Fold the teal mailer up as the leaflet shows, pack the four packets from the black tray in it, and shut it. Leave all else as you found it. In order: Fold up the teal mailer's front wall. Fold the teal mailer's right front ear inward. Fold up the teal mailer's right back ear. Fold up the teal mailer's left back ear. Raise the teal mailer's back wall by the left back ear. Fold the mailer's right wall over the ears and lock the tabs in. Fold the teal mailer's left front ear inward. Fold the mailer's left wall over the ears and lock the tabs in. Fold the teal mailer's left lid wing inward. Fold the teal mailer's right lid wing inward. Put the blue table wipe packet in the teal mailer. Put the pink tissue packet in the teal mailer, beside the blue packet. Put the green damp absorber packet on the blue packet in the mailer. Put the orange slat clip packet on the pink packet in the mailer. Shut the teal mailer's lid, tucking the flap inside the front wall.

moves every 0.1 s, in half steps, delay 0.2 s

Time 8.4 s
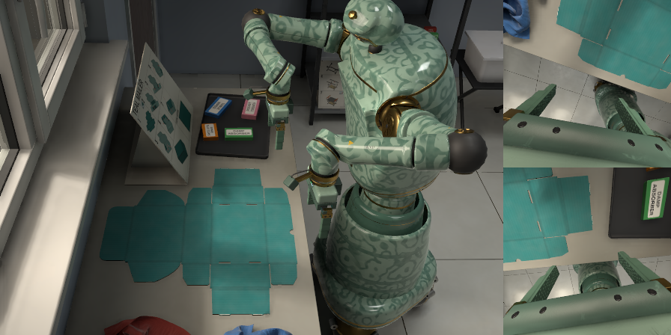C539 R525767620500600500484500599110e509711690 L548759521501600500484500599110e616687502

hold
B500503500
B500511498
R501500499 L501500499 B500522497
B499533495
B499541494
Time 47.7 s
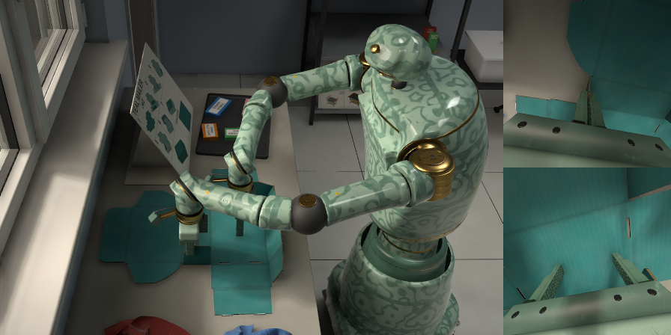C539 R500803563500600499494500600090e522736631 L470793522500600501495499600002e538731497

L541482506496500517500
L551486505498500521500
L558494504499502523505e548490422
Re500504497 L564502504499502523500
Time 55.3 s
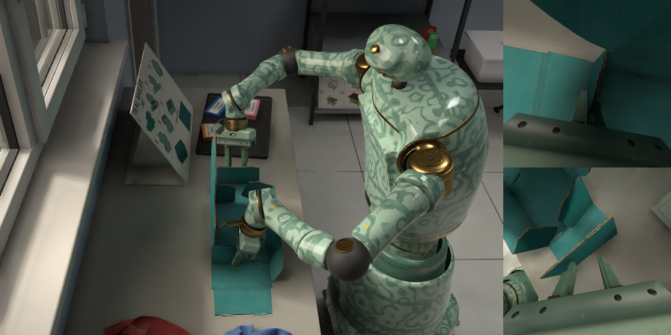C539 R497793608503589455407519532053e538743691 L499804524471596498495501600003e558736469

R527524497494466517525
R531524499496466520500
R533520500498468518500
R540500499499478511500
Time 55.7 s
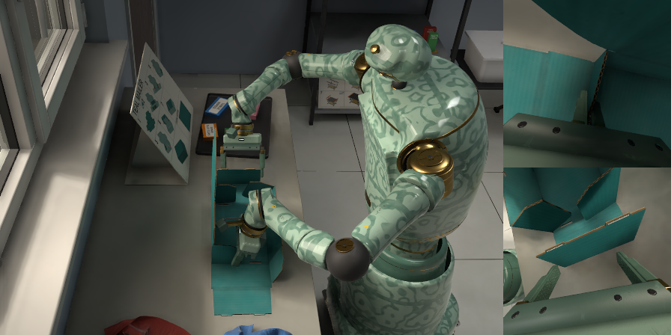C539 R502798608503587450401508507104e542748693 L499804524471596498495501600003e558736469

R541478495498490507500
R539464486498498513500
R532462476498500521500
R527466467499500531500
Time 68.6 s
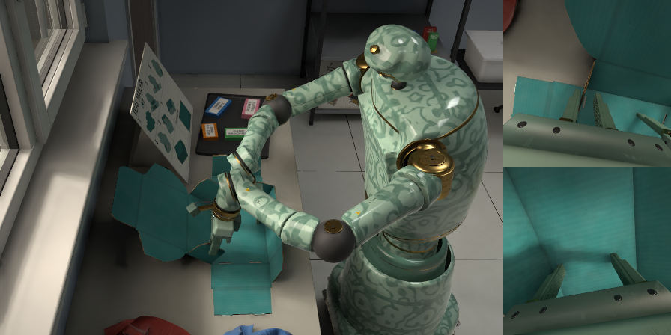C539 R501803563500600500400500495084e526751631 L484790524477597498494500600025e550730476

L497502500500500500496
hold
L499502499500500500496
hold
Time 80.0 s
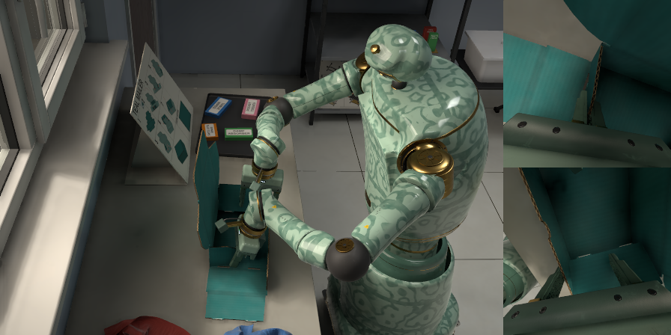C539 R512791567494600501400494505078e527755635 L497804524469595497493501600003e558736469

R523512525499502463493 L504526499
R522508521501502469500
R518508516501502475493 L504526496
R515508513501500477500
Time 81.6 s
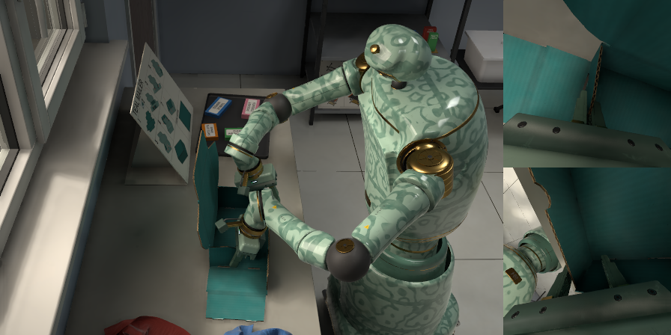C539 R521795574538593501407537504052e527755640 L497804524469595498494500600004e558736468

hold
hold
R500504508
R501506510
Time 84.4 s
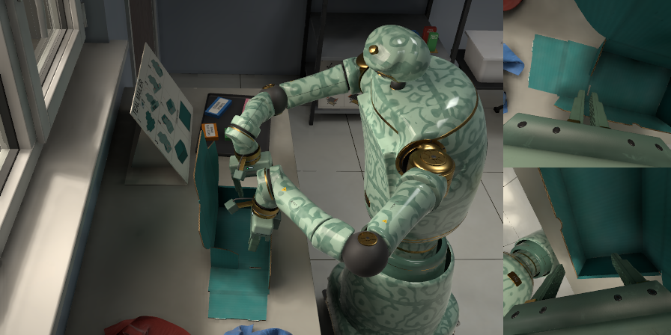C539 R513780569523597499403523504086e523745636 L509782518482598500502500600011e564723461

R470558497499500523500e523560493 L568524468498500483500
R490586498e533580492 L541548476499500487500
R500594500500500503500e537578493 L509574483
R501584501e533564494 L486580488
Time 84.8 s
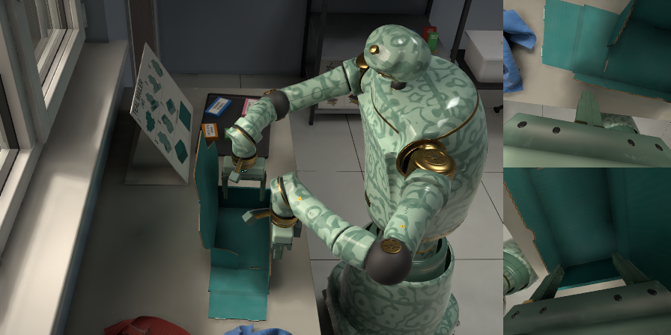C539 R502786568501600500400501504090e524748634 L526783510497600500504500600000e574722455

R504562502 L486554494
R504544502 L490520498
R503532500 L473500500
R503526500 L449498503500500500500
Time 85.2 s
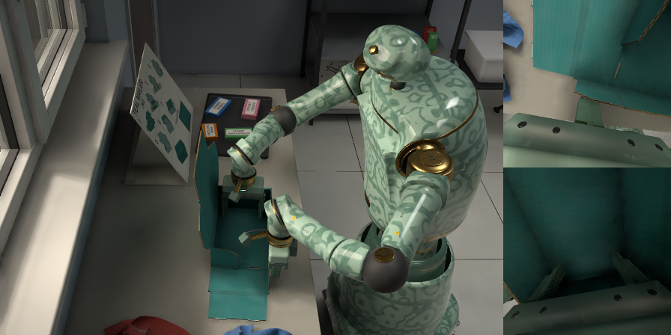C539 R502800568501600500400501504090e531762632 L525796508500600500504500600000e574728455

R501520501 L437500514
R501520501 L439500525
L450500540
L464500552
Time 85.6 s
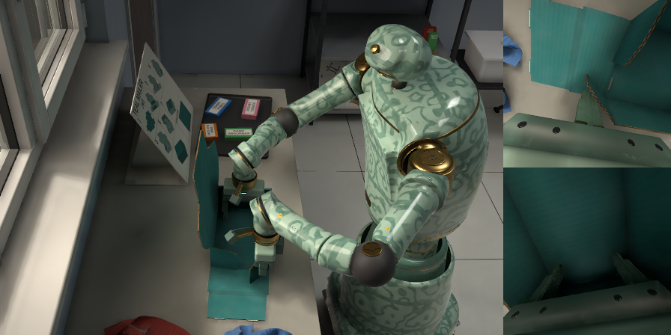C539 R502803568500600500400500504090e532763632 L515796510500600500504500600000e568728459

L480500559
L494500562
L510500561
L524502556
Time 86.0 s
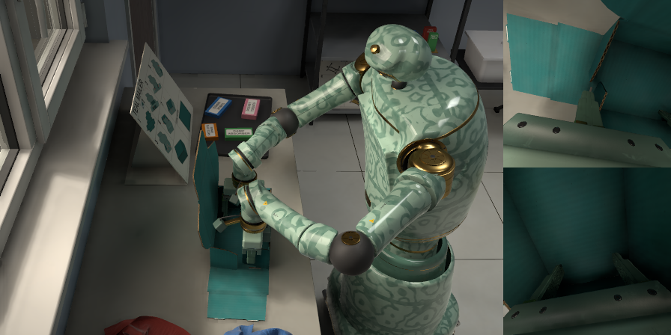C539 R502803568500600500400500504090e532763632 L509796520500600500504500600000e558729467

L531502542
L528496528
L505468512
L482440498
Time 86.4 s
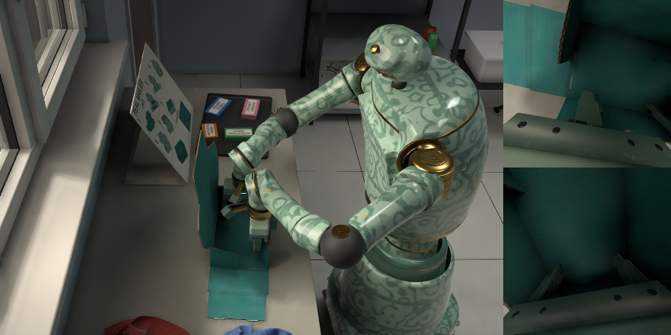C539 R502803568500600500400500504090e532763632 L514796531499600500504500600000e554729471

L467424479
L466430460
L462452435499500499500
L456478416497500500500
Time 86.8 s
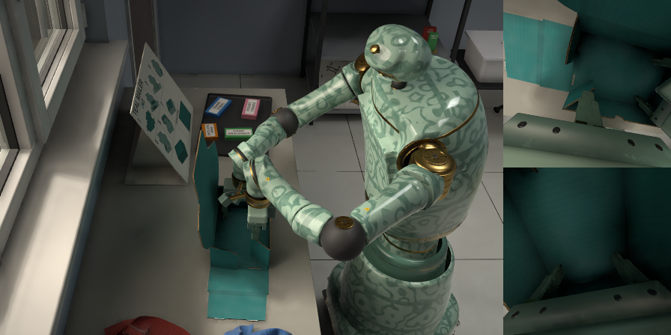C539 R502803568500600500400500504090e532763632 L511783529499600500504500600000e554723471

L455502409494500500500
L458514406
L459522405494500500500
L459524405
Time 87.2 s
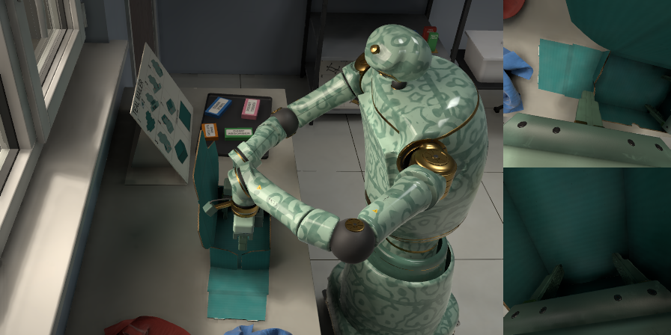C539 R502803568500600500400500504090e532763632 L502780512500600498504502600000e557720467

L461526406494500503500
L462530405494500503500
L469538409496500501500
L477548415
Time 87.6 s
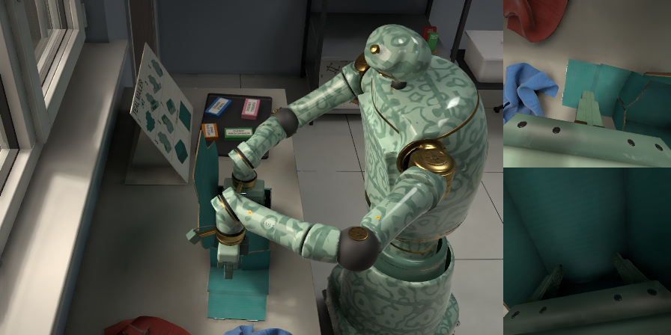C539 R502803568500600500400500504090e532763632 L495784495500600496504504600000e560724465

L486560429496500501500
L493566447
L496564471499500501500
L498558489
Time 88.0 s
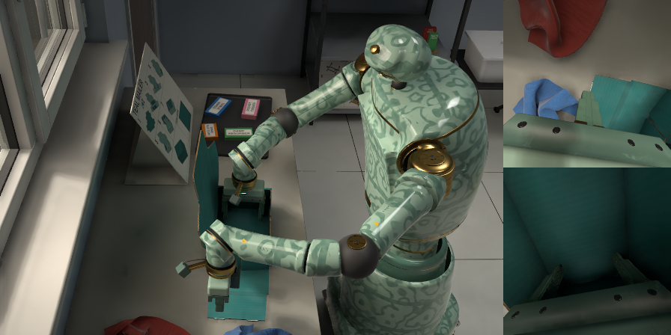C539 R502803568500600500400500504090e532763632 L490795477500600493504507600000e561729465

L497544500
L499532501
L499518501
hold
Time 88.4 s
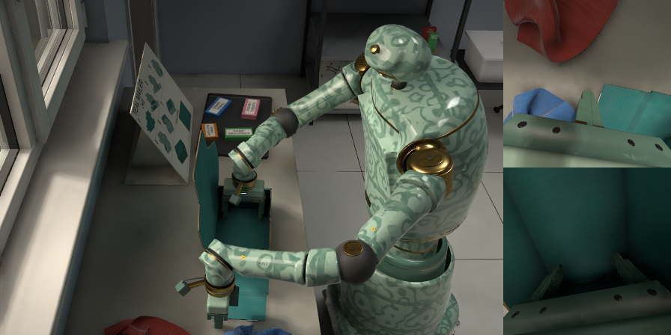C539 R502803568500600500400500504090e532763632 L490805474500600493504507600000e560735466

hold
L501506507
L502504514
L505502520
L505500520
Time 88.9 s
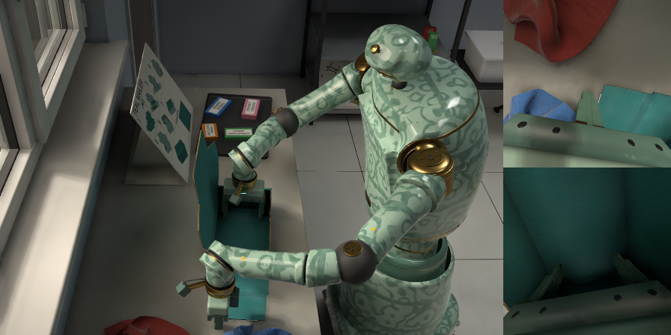C539 R502803568500600500400500504090e532763632 L490805474499600493504507600000e560735466

L501500513
hold
hold
hold
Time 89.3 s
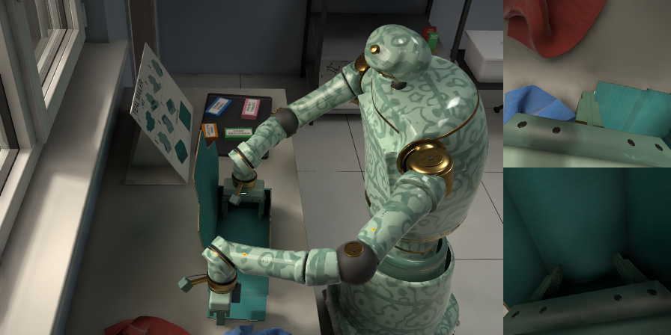C539 R502803568500600500400500504090e532763632 L491805477499600492504508600000e561735466

L498498504
L500492506
L500486506
L498482507
L500478508504500499500
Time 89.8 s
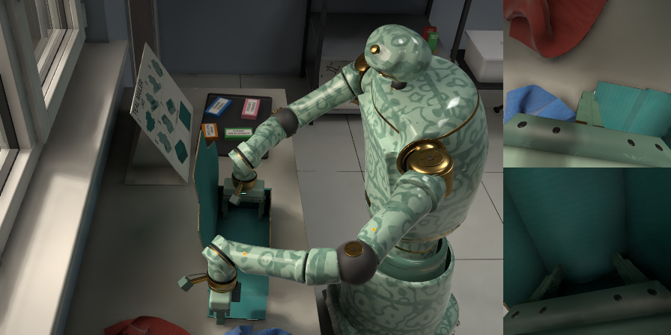C539 R502803568500600500400500504090e532763632 L491804477499600492504508600000e561735465

L499470511507500499500e502480496
L499466517510504499500
L499464520511518501500
L499468523513530499500
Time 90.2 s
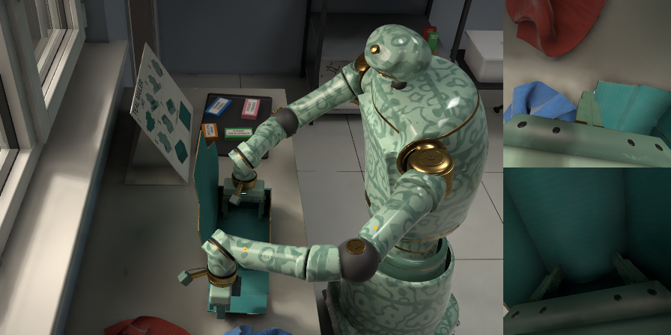C539 R502803568500600500400500504090e532763632 L491799478500600495504505600000e561732465

L499474525516536499500
L500482527516538499500
L501486528517538501500
L501490528518536502500
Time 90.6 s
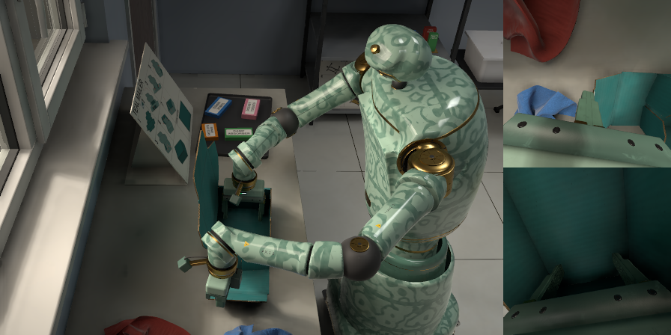C539 R502803568500600500400500504090e532763632 L491792482499600504524497597000e562730464

L503496530518536502500
L500498530520536504500
L500500530518536505500
L503502527520534507500
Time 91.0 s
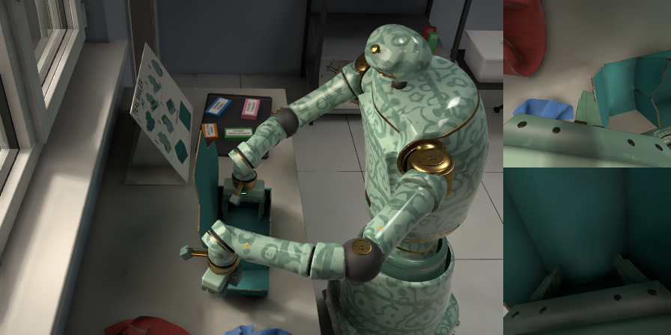C539 R502803568500600500400500504090e532763632 L491790486500599514545488589000e562731463

L507504526520534507500
L509508522519532509500
L510510520518532511500
L513514518515532511500
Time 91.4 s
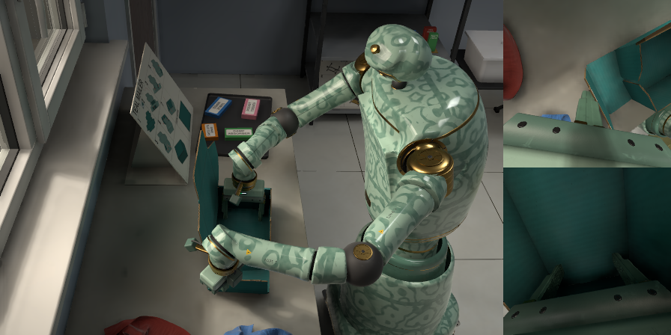C539 R502803568500600500400500504090e532763632 L493790492501596529568478570000e563733463

L513516515515534511500
L514520509515534513500
L513522505513534515500
L513524505511534515500
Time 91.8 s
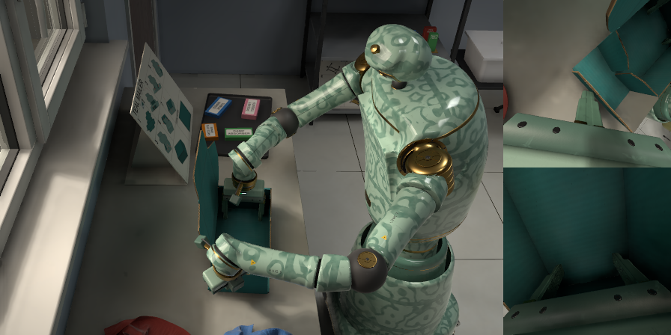C539 R502803568500600500400500504090e532763632 L495792495501592540584478549000e566737462

L513526505511532515500
L513526505512532516500
L513526502508534517500
L513528502505534517500
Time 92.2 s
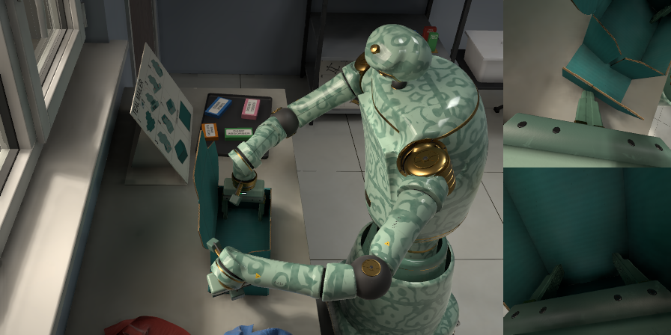C539 R502803568500600500400500504090e532763632 L498797496501588547595485526000e569741461

L514528501502534517500
L511524501499530517500e512508495
L506506503499520511500
L503488506
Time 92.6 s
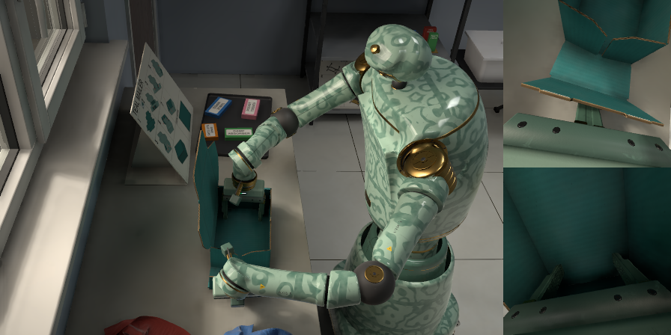C539 R502803568500600500400500504090e532763632 L501802496502586550600497502000e571745461

L500474508
L499468511
L499466514
L499468514
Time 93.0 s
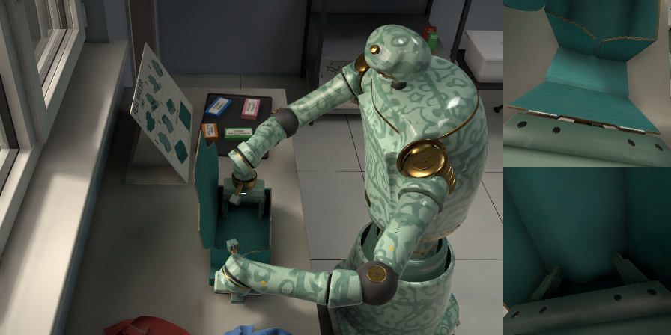C539 R502803568500600500400500504090e532763632 L502800497502587550600500496000e572744460

L500480508
L498492504
hold
hold
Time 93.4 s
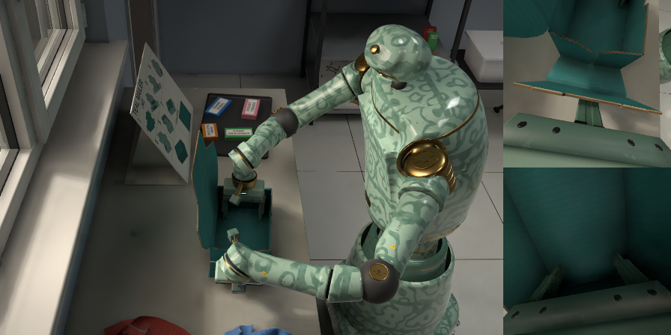C539 R502803568500600500400500504090e532763632 L502793499502587550600500496000e572742459

L499484517
L500464533
L499456544
L501462548499500501500
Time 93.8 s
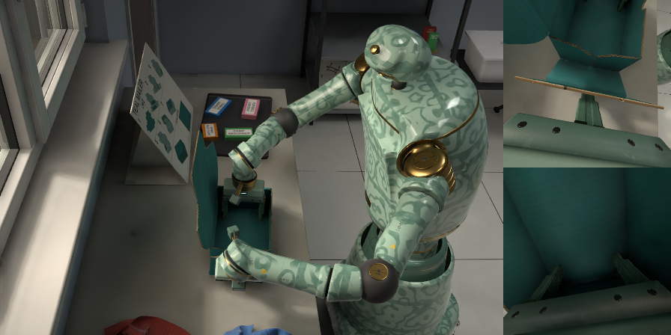C539 R502803568500600500400500504090e532763632 L502791502502587550600500496000e572741459

L500466551496500501500
L500470554494500503500
L496476555491500505500
L494480559488500508500
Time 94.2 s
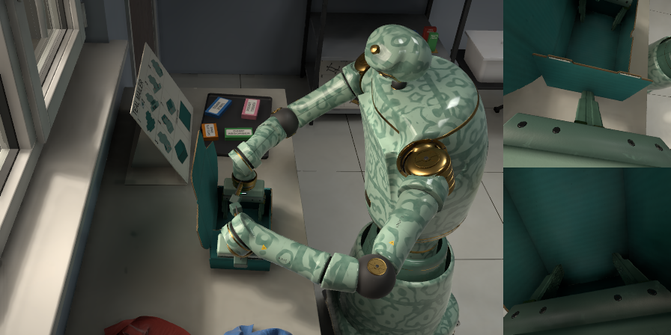C539 R502803568500600500400500504090e532763632 L502783512501588547600501496000e570738460

L492482559484498512500
L490488558482498513500
L486500556478498515500
L486514553474498519500
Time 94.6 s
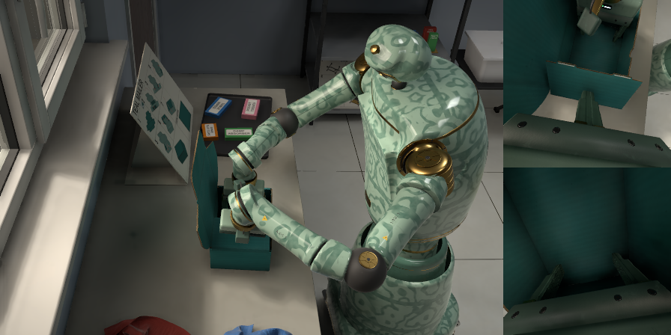C539 R502803568500600500400500504090e532763632 L501778524494592538600508496000e565737462

L483528540471496521500
L482542525469494523500
L484552506471492524500
L489558494472490526500
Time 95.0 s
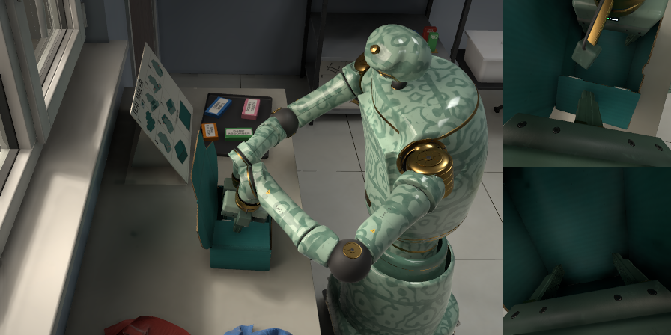C539 R502803568500600500400500504090e532763632 L499780533482596523598519496000e559736468

L495558480475492520500
R501520504 L499552472482494513500
L497544464490496507500e516512488
R503520506 L497532464499498501500
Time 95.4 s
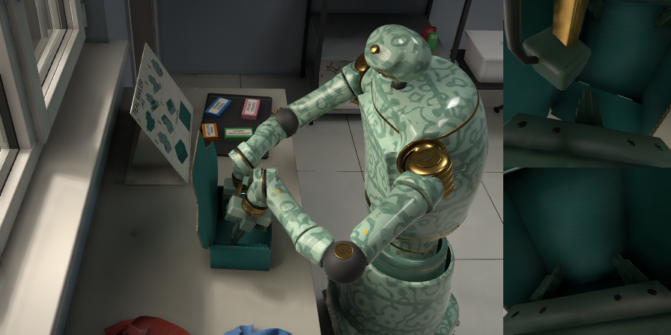C539 R502803568500600500400500504090e532763632 L497792532464593500593536496000e557741471

R501520507 L497518467
R502520509 L497512470
L498506477
hold
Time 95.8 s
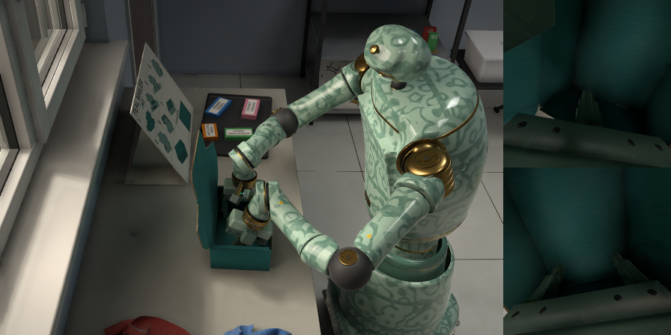C539 R502803568500600499400500504090e532764632 L497797527462592499592538496000e560743468

hold
hold
hold
hold
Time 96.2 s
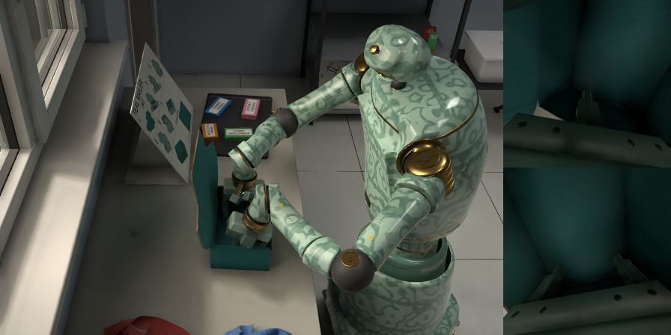C539 R502803568500600499400500504090e532764633 L497798525462592499592538496000e561743467

hold
hold
hold
hold
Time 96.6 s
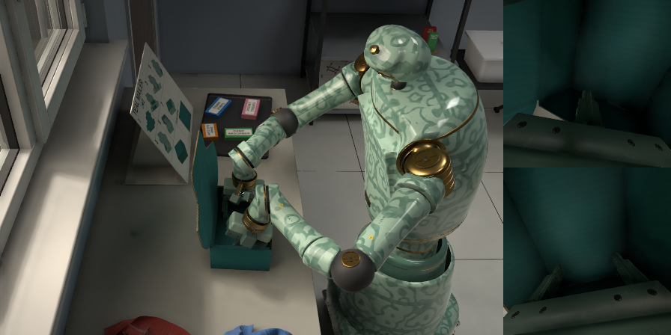C539 R502803568500600499400500504090e532764633 L497798525462592499592538496000e561743467

hold
hold
L498500489
L498502486
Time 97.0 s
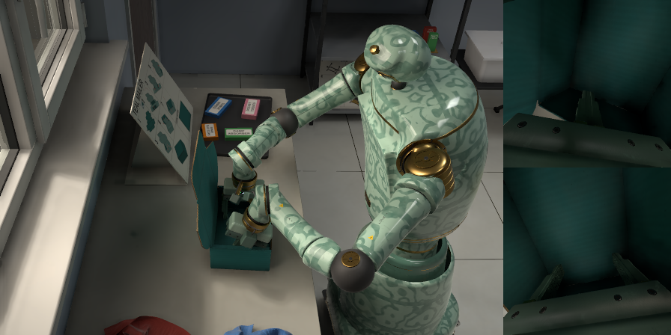C539 R502803568500600499400500504090e532764633 L497798525462592499592538496000e561743467

L498512486
L498524489
R503520506 L498534489
R501520501 L498540489
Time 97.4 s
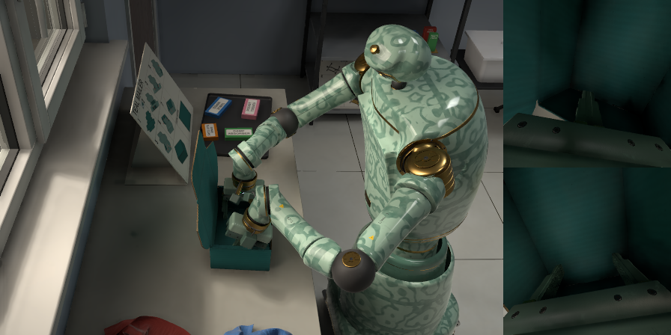C539 R502803568500600498400500504090e532764633 L497799525462592499592538496000e562743467

L498536489
hold
hold
L493526490
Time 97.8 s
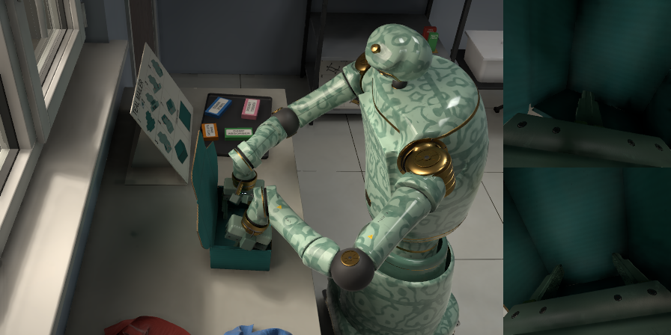C539 R502803568500600499400500504090e532764632 L497801525464593498593536496000e561744468

hold
L492524491
L493514498
L493502504
L494490511
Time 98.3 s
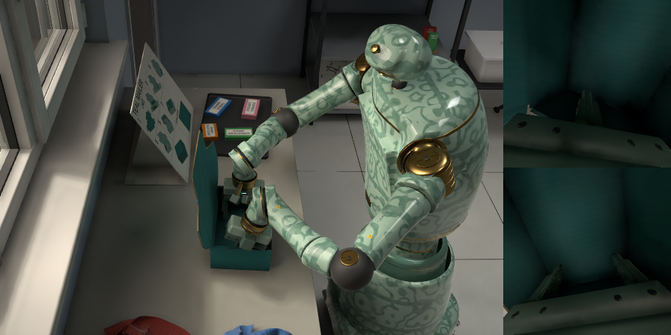C539 R502803568500600499400500504090e532764632 L497801525466594497594534496000e560744469

L498476518504498507500
L506446519508494503500
L515418513516488499500
L520408507519482497500
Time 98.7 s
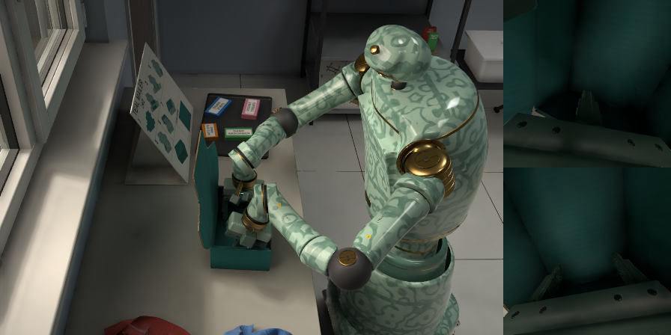C539 R502803568500600500400500504090e532763632 L497799527464593498593536496000e560743469

L518416502520480492500
L510442491522478488500
L504468478525474486500
L501480472528472486500
